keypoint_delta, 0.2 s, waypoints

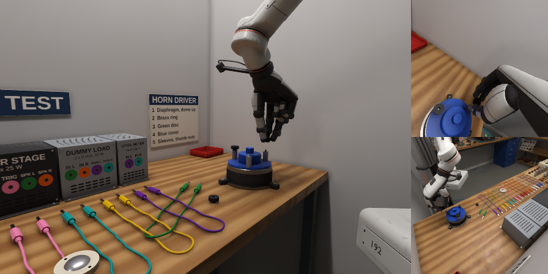R 194 93 707, 1 100 0, 71 0 71, 18, tips 21 47 176, 34 85 178, 9 86 178, -14 61 79, -31 59 72. Base. Camera 1038, 0 14 99, 100 0 0

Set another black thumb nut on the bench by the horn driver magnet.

R519498517508499514492499486t500505498i500498499m500495498r500500500l501500500 B500500500
